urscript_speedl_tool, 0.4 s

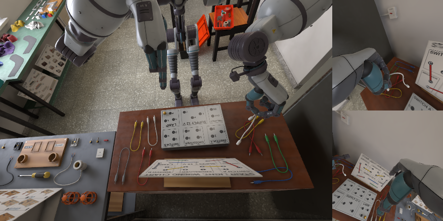R -62 317 331, 0 100 0, 3 0 -100, 83, tips 21 -14 152, 22 126 154, 8 54 93. L 257 548 268, -9 98 -18, -87 1 49, 0, tips 24 -48 134, 28 -64 136, 9 -56 79. Base. Camera 799, -14 86 49, 99 16 0

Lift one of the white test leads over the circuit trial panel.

speedl(in_tool([0.000, 0.000, 0.000, 0.00, 0.00, 0.00]), a=5) # right
rq_move(76) # right
set_thumb([0.000, 0.000, 0.000]) # right
set_index([0.000, 0.000, 0.000]) # right
set_middle([0.000, 0.000, 0.000]) # right
speedl(in_tool([0.003, 0.002, -0.024, 0.00, 0.00, 0.00]), a=5) # left
rq_move(255) # left
set_thumb([0.000, 0.000, 0.000]) # left
set_index([0.000, 0.000, 0.000]) # left
set_middle([0.000, 0.000, 0.000]) # left
set_base([0.000, 0.000, 0.000])
